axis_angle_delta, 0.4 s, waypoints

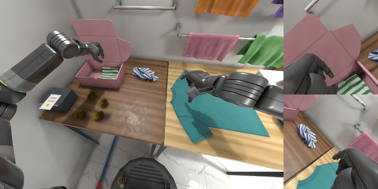R 488 -141 901, 25 8 -97, 93 27 26, 71, tips 15 -12 123, 15 106 124, 6 44 76, -10 40 70, -21 38 62. L 637 321 933, 32 -2 -95, -95 6 -32, 7, tips 15 -31 124, 15 -63 126, 6 -44 74, -10 -40 66, -21 -40 59. Base. Head 8 42. Camera 161 12 1250, 61 10 -79, 14 -99 -2

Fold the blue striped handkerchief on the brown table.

right position: 1.3 0.8 0.0; rotation: 0.95 0.31 0.04 0.1; gripper: 5.3; thumb: 0.0 1.1 0.1; index: 0.0 -1.7 0.2; middle: 0.0 0.0 -0.1; ring: 0.0 0.1 -0.4; little: 0.0 0.1 -0.2
left position: -0.5 -0.5 0.2; rotation: -0.08 0.52 -0.85 1.3; gripper: 0.8; thumb: 0.0 0.1 0.1; index: 0.0 0.0 0.0; middle: 0.0 0.0 0.0; ring: 0.0 0.0 0.0; little: 0.1 0.0 -0.1
base: 0.1 0.1 0.0
